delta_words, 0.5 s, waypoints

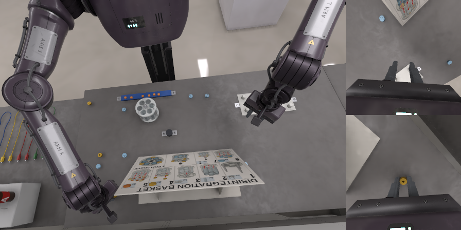R -313 772 -25, 0 100 0, -64 0 -77, 19. L 255 634 250, 0 100 0, -74 0 67, 30. Base. Camera 790, -8 92 39, 100 9 0

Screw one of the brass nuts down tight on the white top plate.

R right 1 up 146 away 11 ccw 3 close 5 L right 0 B500500500
